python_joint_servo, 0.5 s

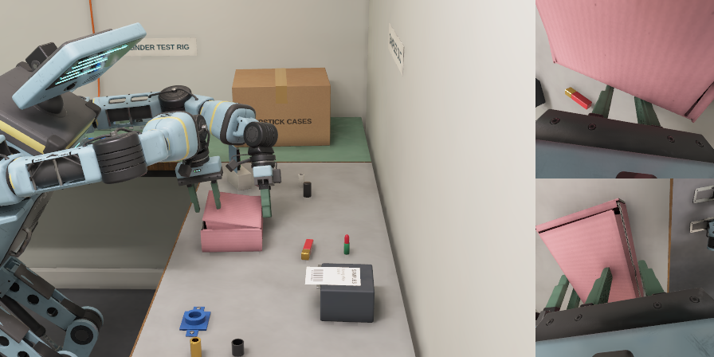R joints 139 15 -100 94 95 -81 -14, 531 -19 88, 16 1 -99, -99 -3 -16, 44. L joints 129 11 -105 53 120 -63 36, 681 27 46, 8 -42 -90, 1 91 -42, 35. Torso joints 308. Base. Camera 794 -1712 818, -6 93 -36, 100 5 -2
right.servo_j([2.420, 0.270, -1.747, 1.646, 1.662, -1.405, -0.244])
right.gripper.move(0.044)
left.servo_j([2.259, 0.197, -1.834, 0.927, 2.101, -1.105, 0.621])
left.gripper.move(0.035)
torso.move(0.308)
base.move(0.000, 0.000, 0.000)

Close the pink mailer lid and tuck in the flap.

right.servo_j([2.338, 0.211, -1.718, 1.411, 1.858, -1.522, -0.430])
left.servo_j([2.260, 0.197, -1.834, 0.927, 2.101, -1.106, 0.621])
